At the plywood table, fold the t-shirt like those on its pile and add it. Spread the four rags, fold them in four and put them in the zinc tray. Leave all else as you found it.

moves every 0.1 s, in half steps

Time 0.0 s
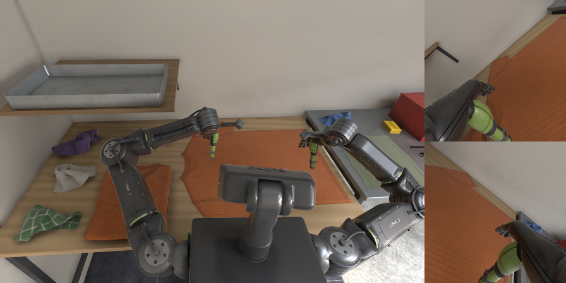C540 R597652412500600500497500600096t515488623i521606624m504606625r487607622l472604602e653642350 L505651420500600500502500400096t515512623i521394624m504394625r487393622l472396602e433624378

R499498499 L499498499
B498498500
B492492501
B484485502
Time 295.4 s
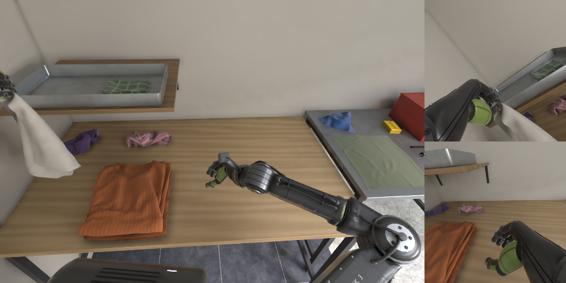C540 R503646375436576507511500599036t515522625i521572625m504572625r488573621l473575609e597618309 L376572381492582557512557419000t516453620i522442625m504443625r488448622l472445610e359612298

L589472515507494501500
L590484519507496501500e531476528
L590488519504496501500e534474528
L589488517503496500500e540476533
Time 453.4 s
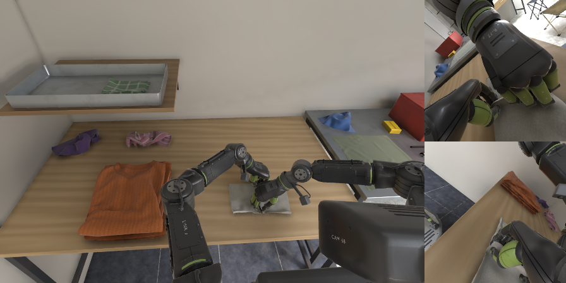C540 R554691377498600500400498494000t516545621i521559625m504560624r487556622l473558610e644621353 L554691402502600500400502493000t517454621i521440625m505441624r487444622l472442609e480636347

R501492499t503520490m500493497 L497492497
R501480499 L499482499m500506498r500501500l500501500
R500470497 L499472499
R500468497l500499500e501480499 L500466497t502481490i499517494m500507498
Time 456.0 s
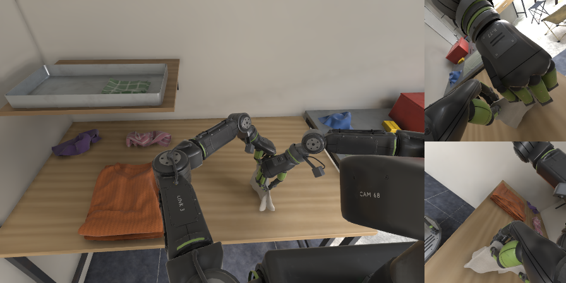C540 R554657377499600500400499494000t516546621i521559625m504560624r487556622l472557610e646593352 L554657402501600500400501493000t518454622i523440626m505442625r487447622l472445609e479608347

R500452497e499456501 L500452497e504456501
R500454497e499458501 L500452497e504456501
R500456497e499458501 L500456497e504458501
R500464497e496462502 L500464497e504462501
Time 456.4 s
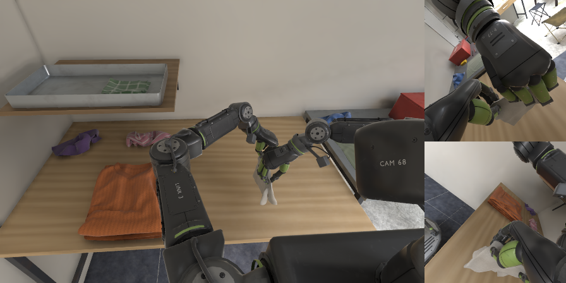C540 R554647377499600500400499494000t516546621i521559625m504560624r487556622l472557610e646583352 L554648402501600500400501493000t518454622i523440626m505442625r487447622l472445609e479598347

R500476497e496474502 L500476497e504474501
Re497492503 Le504490501
hold
hold
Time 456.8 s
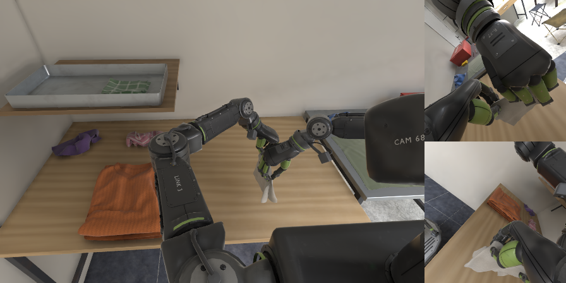C540 R554645377499600500400499494000t516546621i521559625m504560624r487556622l472557610e646579352 L554645402501600500400501493000t518454622i523440626m505442625r487447622l472445609e479594347

hold
hold
hold
hold
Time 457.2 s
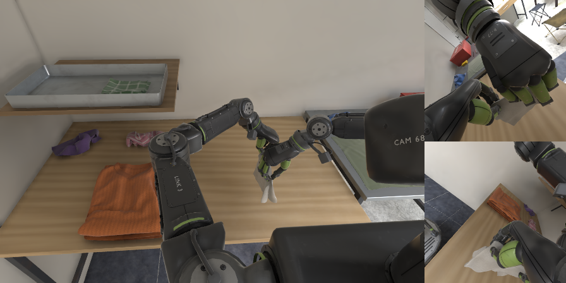C540 R554645377499600500400499494000t516546621i521559625m504560624r487556622l472557610e646580352 L554645402501600500400501493000t518454622i523440626m505442625r487447622l472445609e479594347

hold
hold
R499480499501500501500 L497480497
R497462497503500500500 L497462497503500500500
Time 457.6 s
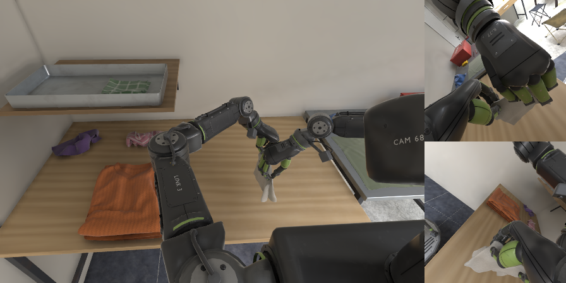C540 R554642377498600501400498494000t516546621i521559625m504560624r487556622l472557610e646579352 L554643402501600500400501493000t518454622i523440626m505442625r487447622l472445609e479594347

R494442498506500500500 L493440496504500501500
R490428496507500501500e497462495 L488426495504502501500
R487420497507500501500e493456493 L483418498504500501500m500508497
R481420497507500501500e488460495 L480420498506500502500e493456496
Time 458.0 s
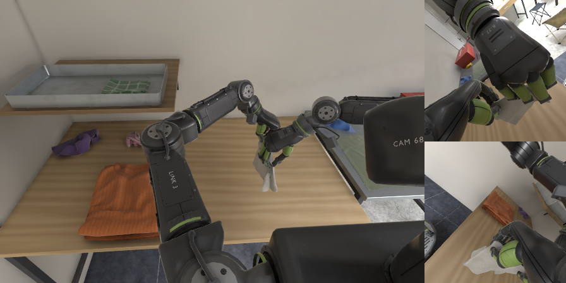C540 R552627377498600506400498494000t516546621i521559625m504560624r487556622l472557610e646571350 L551628402500600504400500493000t518454622i523440626m505442625r487447622l472445609e476587347

R477424499507500501500e484464497 L477422499506500502500e493456496
R476424500507500501500e480466498 L474422499506500502500e494460495
R473424500507500501500e477466499 L472424499504500504500e495462493
R472426499506500502500e476466497 L472424499504500504500e495464493
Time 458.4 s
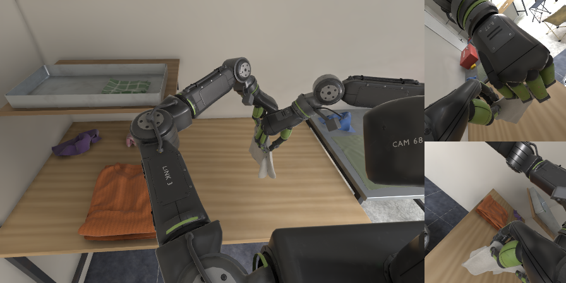C540 R546611378497599511400498493000t516546621i521559625m504560624r487556622l472557610e642563349 L545611403498600508400498494000t518454622i523440626m504442625r487447622l472445609e474577345

R469426499506500502500 L469426499506500502500e495466493
R469428499509500502500 L466426499506500502500e495466490
R466428499509500502500 L464426498506500502500e500464494
R466430499509500502500 L464428498504500504500e502466491
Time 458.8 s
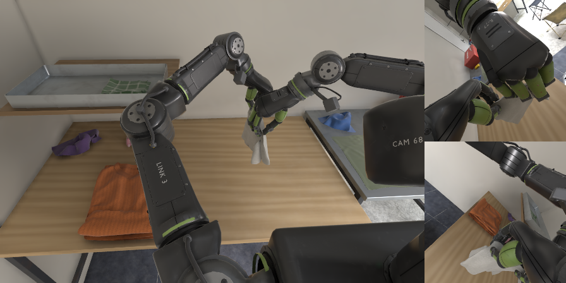C540 R539596378495599516400496493000t516546621i521560625m504560624r487556622l472557610e636555348 L538596403496599513400497494000t518454622i523440626m504442625r487447622l472445609e472570342

R462430498509500502500 L460430499504500504500e502466491
R459434498507500504500 L456434501504500504500
R453434501507498504500 L453436501504500504500
R451438501507498504500 L452438500506498505500
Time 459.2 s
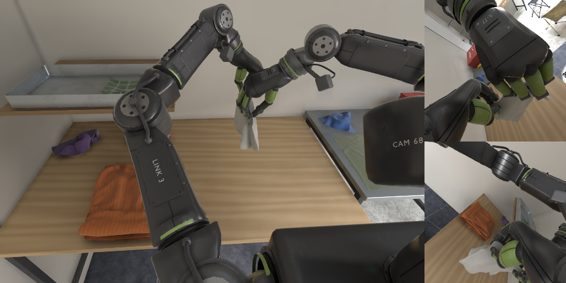C540 R530582379493597521400494492000t516546621i520560625m504560624r487556622l472557610e628549347 L528582404493598516400494493000t518454622i523440626m504442625r487447622l472445609e471563340

R449440500509500505500 L449440500506498505500
R448444499509500505500e446478492 L446442500504500504500
R446444500507498504500e439480491 L446444500504500504500
R445446502506498505500e436484491 L445446499506498505500
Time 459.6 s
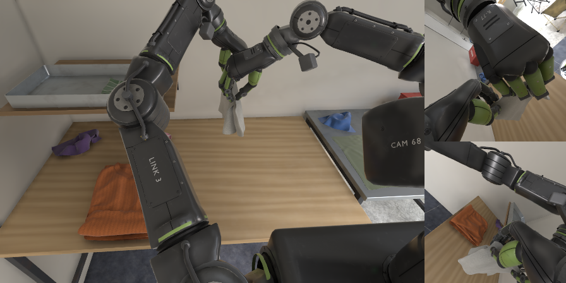C540 R517570379490596526401492491000t516546621i520560625m504560624r487556622l472557610e616545346 L515570405490598520401492492000t518454622i523440626m504442625r487447622l472445609e471557337

R443446500507500507500 L443448500505498507500
R443448500509500505500 L443450500505498507500
R443450500509498505500 L443450500506500505500
R443452500507498507500 L445452502504500504500
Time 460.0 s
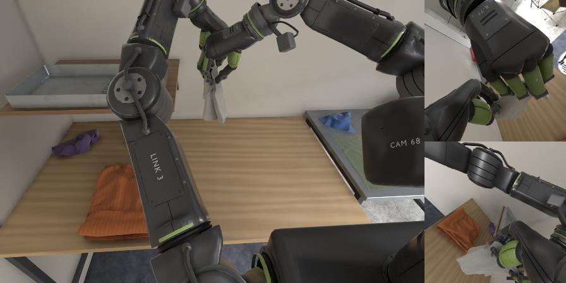C540 R504559380486594531401489489000t516546621i520560625m504560624r487556622l472557610e601542343 L502559406487596524401489491000t518454622i523440626m504442625r487447622l472445609e474551335

R453460501506500505500 L456460498503498505500
R469472499504500504500 L470472498
R486484498 L486486498
hold
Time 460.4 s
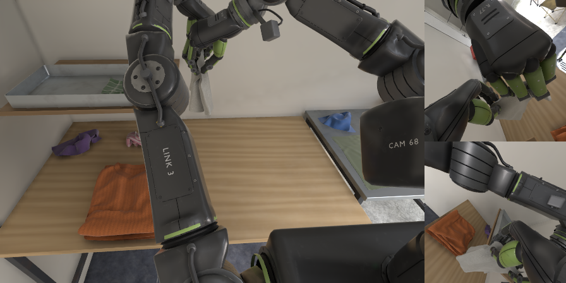C540 R497554381484593533402487489000t516546621i520559625m504560624r487556622l472557610e591542340 L496554407485596524401487491000t518454622i523440626m504442625r487447622l472445609e482546336

hold
L504500496501500501500
hold
hold
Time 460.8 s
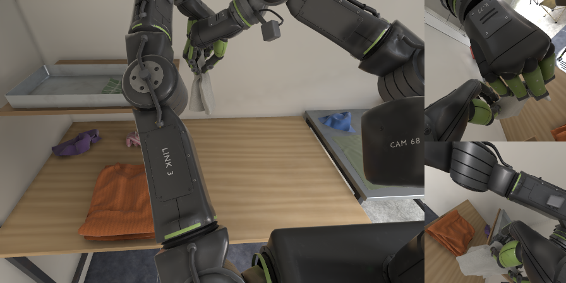C540 R498555381484593533402487489000t516546621i520559625m504560624r487556622l472557610e591542340 L496554407485596525401487490000t518454622i523440626m504442625r487447622l472445609e481546335

L504498496
hold
R508496497
R510496495
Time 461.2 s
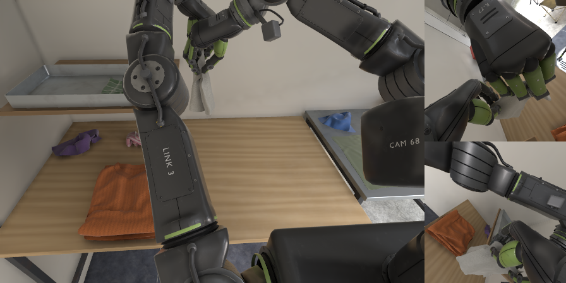C540 R498554381484593533402487489000t516546621i520559625m504560624r487556622l472557610e591542340 L496554407485596525401487491000t518454622i523440626m504442625r487447622l472445609e481546335

hold
Rr500499499
hold
hold
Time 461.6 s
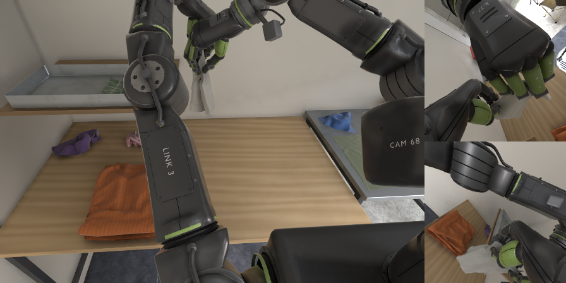C540 R498554381484593533402487489000t516546621i520559625m504560624r487556622l472557610e592542340 L496554407485596525401487490000t518454622i523440626m504442625r487447622l472445609e481546335

hold
hold
hold
L504500496 B502504500
B505510500
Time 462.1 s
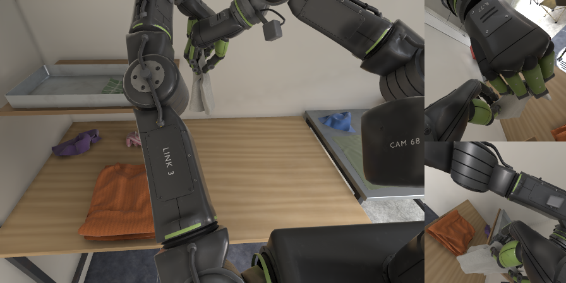C540 R498554381483593533402486489000t516546621i520559625m504560624r487556622l472557610e591542340 L496554407485596525401487490000t518454622i523440626m504442625r487447622l472445609e481546336

B507517500
B510522500
B513528500
B515534500
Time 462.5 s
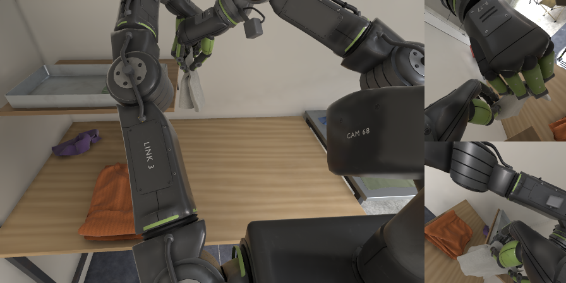C540 R489554384483593533402486489000t516546621i520559625m504560624r487556622l472557610e582542344 L487554410485596525401487490000t518454622i523440626m504442625r487447622l472445609e471546339

B517539500
B520543500
B522547500
B523551500
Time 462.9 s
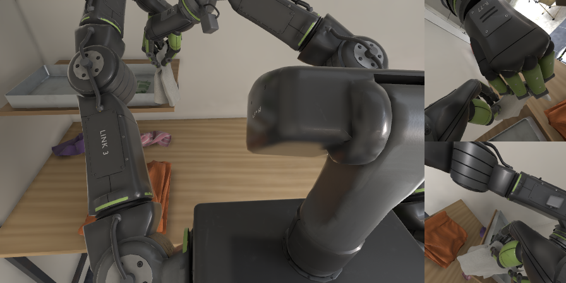C540 R470554391483593533402486489000t516546621i520559625m504560624r487556622l472557610e563542351 L467554417485596525401487490000t518454622i523440626m504442625r487447622l472445609e452546346

B524554500
B526556500
B527559499
B527560499
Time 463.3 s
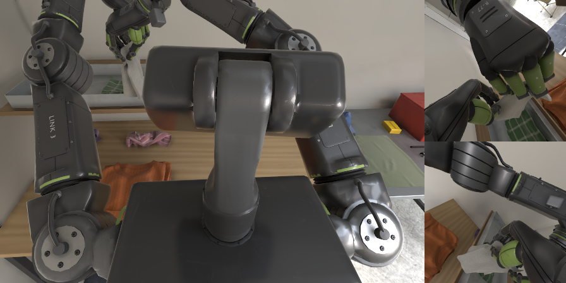C540 R445554401484593533402486489000t516546621i520559625m504560624r487556622l472557610e538542360 L442554427485596525401487491000t518454622i523440626m504442625r487447622l472445609e427546356

B527560500
B527560500
B527560500
B526558500
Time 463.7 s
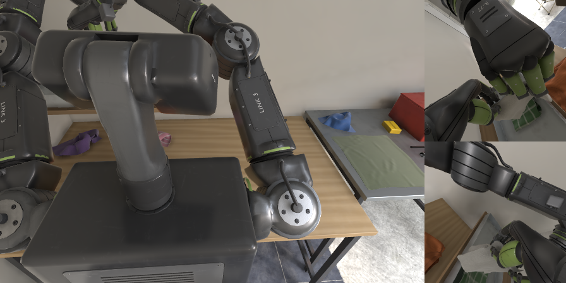C540 R418554411484593533402487489000t516546621i520559625m504560624r487556622l472557610e512542370 L415554437485596525401487491000t518454622i523440626m504442625r487447622l472445609e401546366

B526556500
B524553500
B523550500
B521546500
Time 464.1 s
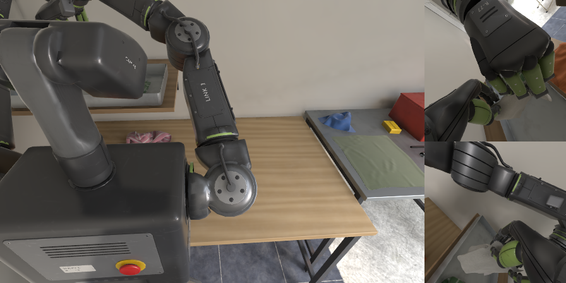C540 R394554420484593533402487489000t516546621i520559625m504560624r487556622l472557610e488542379 L392554446485596525401487491000t518454622i523440626m504442625r487447622l472445609e377546375

B519542500
B517537500
B514532500
B512526500
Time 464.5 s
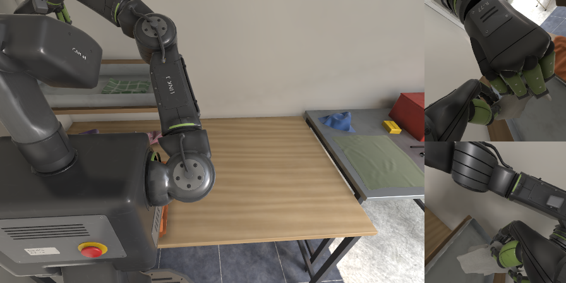C540 R377554427484593533402487489000t516546621i520559625m504560624r487556622l472557610e471542386 L374554453485596525401487491000t518454622i523440626m504442625r487447622l472445609e360546381

B509521499
B507515500
B504508500
hold
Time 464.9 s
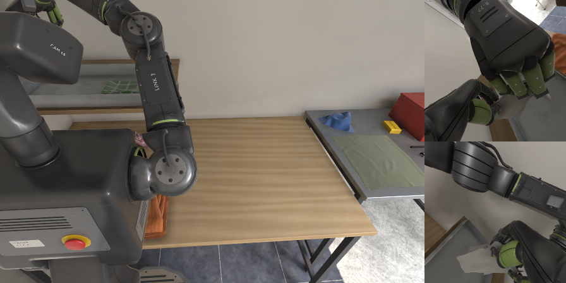C540 R370554429484593533401487489000t516546621i520559625m504560624r487556622l472557610e465542389 L367554455485596525401487491000t518454622i523440626m504442625r487447622l472445609e353546384

hold
hold
hold
hold
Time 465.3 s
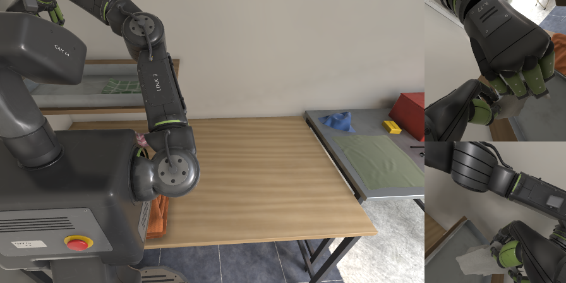C540 R371554429483593533402486489000t516546621i520559625m504560624r487556622l472557610e464542388 L369554455485596525401486491000t518454622i523440626m504442625r487447622l472445609e353546384

hold
hold
hold
hold
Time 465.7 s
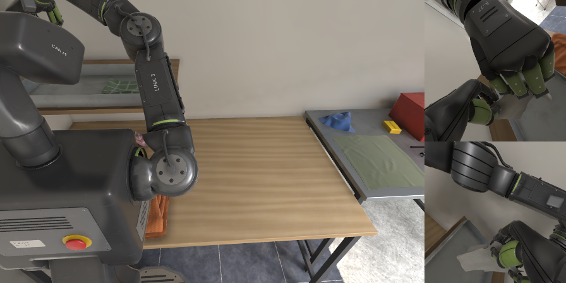C540 R370555429484593533401487489000t515546621i520559625m504560624r487556622l472557610e464542388 L368554455485596525401487491000t518454622i523440626m504442625r487447622l472445609e353546384

R504498496 L505498494
hold
hold
R503498497
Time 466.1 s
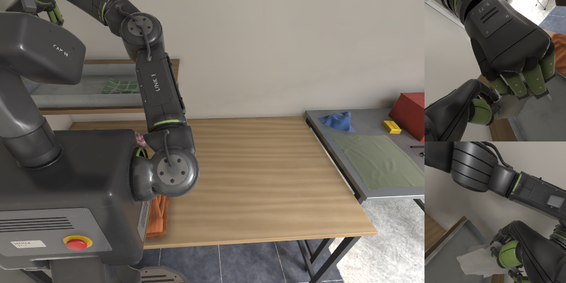C540 R370555429484593533402487489000t516546621i520559625m504560624r487556622l472557610e464542388 L368554455485596525401487491000t518454622i523440626m504442625r487447622l472445609e353546384

hold
hold
hold
hold
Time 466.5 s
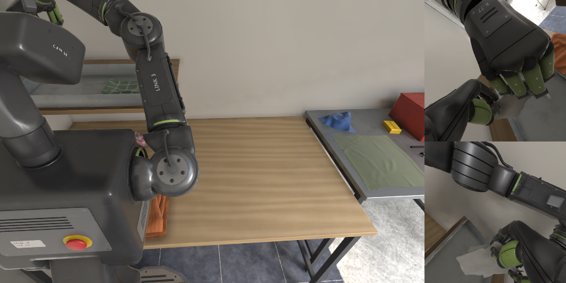C540 R370555429484593533402487489000t516546621i520559625m504560624r487556622l472557610e464542389 L368554455485596525401487491000t518454622i523440626m504442625r487447622l472445609e353546384

hold
hold
hold
hold
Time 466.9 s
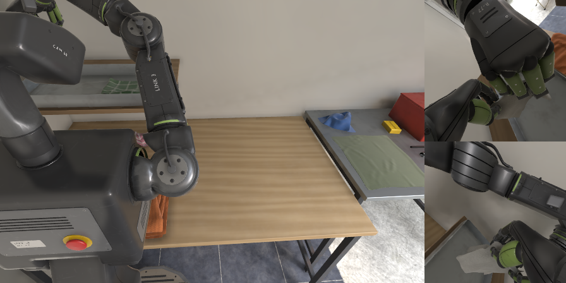C540 R370555429484593533402487489000t516546621i520559625m504560624r487556622l472557610e464542389 L368554455485596525401487491000t518454622i523440626m504442625r487447622l472445609e353546384

hold
hold
R498504496 L500506494
R493514493500498503500 L494516492500498503500
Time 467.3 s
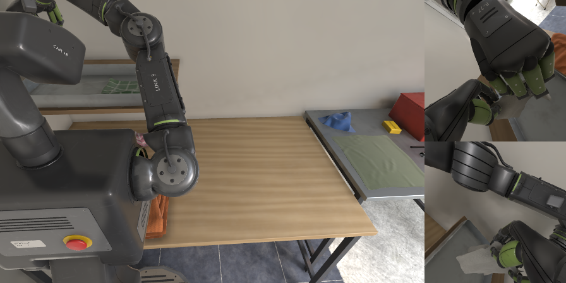C540 R370555429484593533402487489000t516546621i520559625m504560624r487556622l472557610e464542389 L368555455485596525401487491000t518454622i523440626m504442625r487447622l472445609e351547384

R485526492500498506500 L488528492499498507500
R484532494499498507500 L487536491499498507500
R490538494499498507500 L494540492500498506500
R497542495500498506500 L498542493500498506500
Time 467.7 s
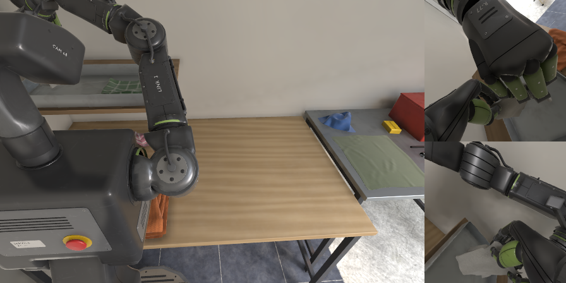C540 R366562429479592532402482487000t516546621i520559625m504560624r487556622l472557610e466546392 L365562454480595524402482489000t518454622i523440626m504442625r487447622l472445609e341552382

R503542497500498506500 L501542496500498506500
R505542497500498506500e521516516 L505540497500500506500
R514536496500498506500 L513538498499500504500
R522532496500498506500 L521534497499498504500
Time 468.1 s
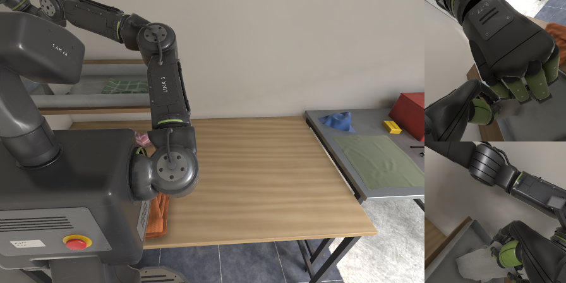C540 R367571429475591532403479486000t516546621i520559625m504560624r487556621l472557610e472549395 L365571454476594524403478488000t518454622i523440626m504442625r487447622l472445609e335557382

R534526498499498507500 L533526500500498506500
R541520499500498506500 L540518501500498506500e512500508
R544518499499498504500 L545518500500498506500
R541520499499498504500 L543520500500500506500
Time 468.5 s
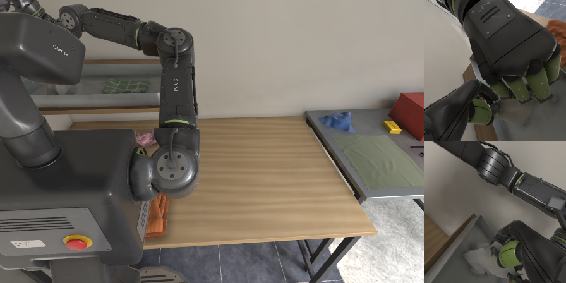C540 R374577429471590531404475485000t516546621i520559625m504560624r487556622l472557610e482552398 L372577454471593523404474487000t518454622i523440626m504442625r487447622l472445609e336559383

R538524499499498504500 L538524499499500504500
R535528499500498503500e542516507 L535528499499498504500
R534528498500498503500e539514505 L534530501
R534528498499498504500 L534528501502500504500
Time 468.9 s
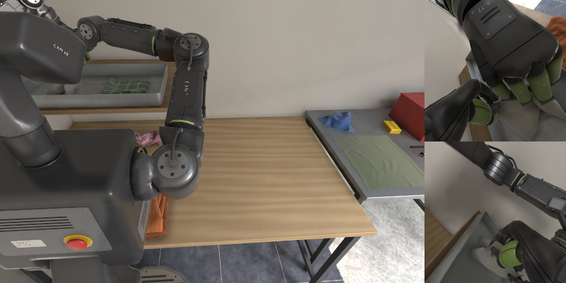C540 R381583430468590531405472484000t516546621i520559625m504560624r487556622l472557610e491555400 L380583455468592522405471486000t518454622i523441626m504442625r487447622l472445609e338560385

R534530498499498504500 L534530498500500506500
R535528499502498504500 L535530499
R535530499502498504500 L535530499500498503500
R535528499499498504500 L534528501500498506500
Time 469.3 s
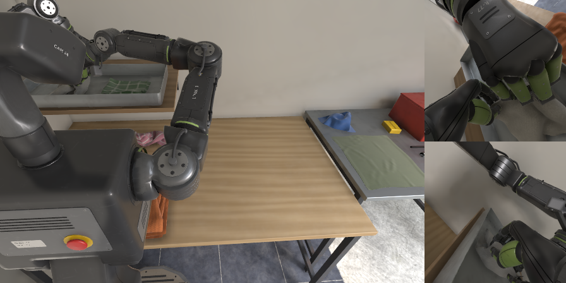C540 R388590430465588530407469482000t516546621i520559625m504560624r487556621l472557610e500561401 L387590455465591522406468486000t518454622i523441626m504442625r487447622l472445609e340563387

R534530498499498504500 L534530501500498506500
R534528498500498506500 L533528500500498506500
R527524497 L528522498
R520516496500500503500e520514499 L520516499500500503500e513500506
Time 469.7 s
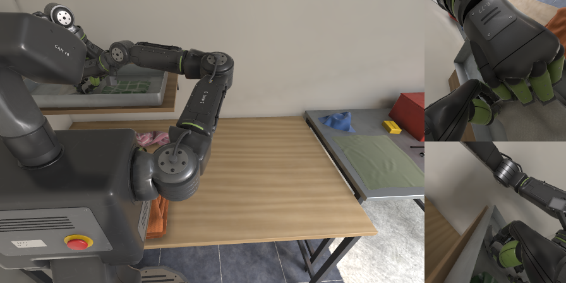C540 R395596430461587529408466481000t516546621i520559625m504560624r487556622l472557610e507567401 L393596456462590522408464485000t518454622i523441626m504442625r487447622l472445609e343564389

Re510504498 L508508497
R503500497 L503500497
R500498497
hold
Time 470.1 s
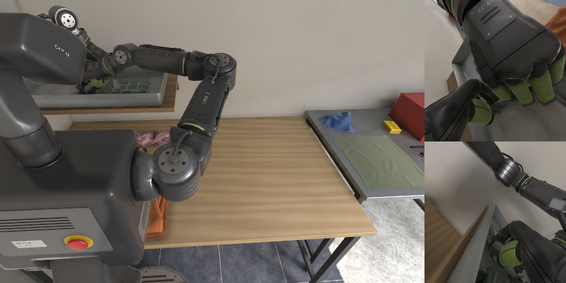C540 R396597430461587530408465481000t516546621i520559625m504559624r487556622l472557610e509567401 L394597456461590522408464485000t518454622i523441626m504442625r487447622l472445609e344564389

hold
Rt503518491i500485495 Lt501481490i497517493m500507497
R503498497t503517492i500486495m501494498r500499500 Lt500484493i497514495m500506498
R504496496t502511496i500489497m500495499r501500500l500501500 L504496498t499490496i498511496m500504498r500499500l500498500
